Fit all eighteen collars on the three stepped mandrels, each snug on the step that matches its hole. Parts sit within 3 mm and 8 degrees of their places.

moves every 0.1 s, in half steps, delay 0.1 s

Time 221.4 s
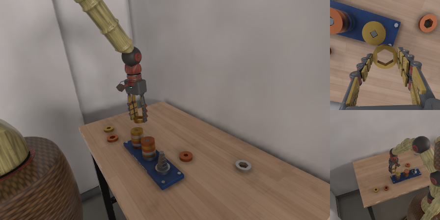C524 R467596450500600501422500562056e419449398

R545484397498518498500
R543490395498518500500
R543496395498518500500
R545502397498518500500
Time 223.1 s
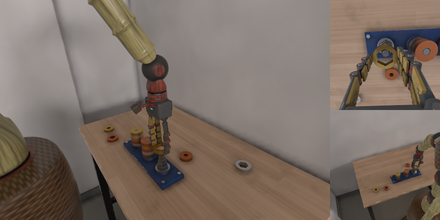C524 R492599394500600500445500583056e432447372

R494496501
hold
hold
R498496500
hold
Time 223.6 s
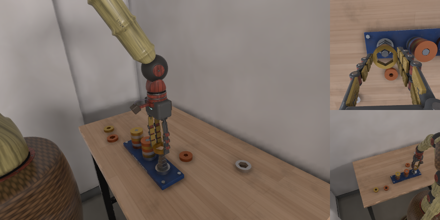C524 R492599395500600500445500583056e431447373

R498506500
R496522499
R496540499
R498556500
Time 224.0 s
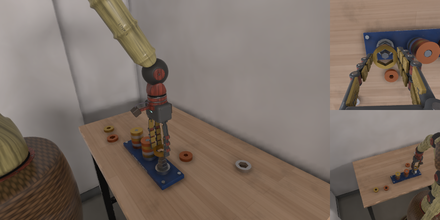C524 R492603395500600500445500583056e433448373

R498556500
R496546499
R496528499
R496518499
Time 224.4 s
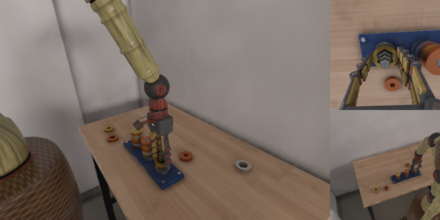C524 R492615395500600500445500583056e440455376

R496512499
R498512500
R498510500
R498506500
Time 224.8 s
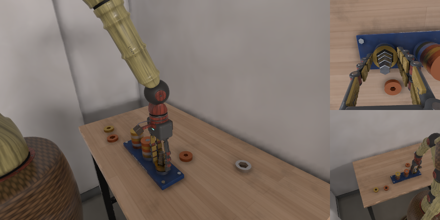C524 R492619395500600500445500583056e443458377

hold
hold
R496498499500500500510
hold
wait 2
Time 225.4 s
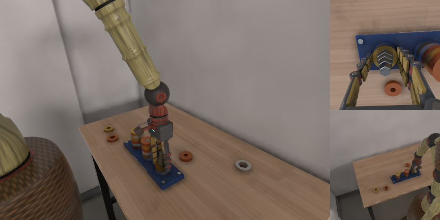C524 R492620395500600500445500583056e444459377

hold
hold
hold
hold
R498474500500500500509
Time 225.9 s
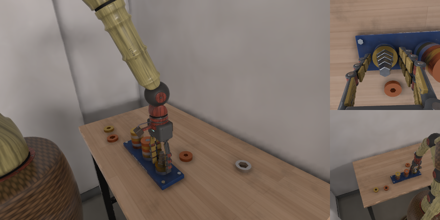C524 R492620395500600500445500583067e444459377

R502450500
R512428500
R520420499
R546418501
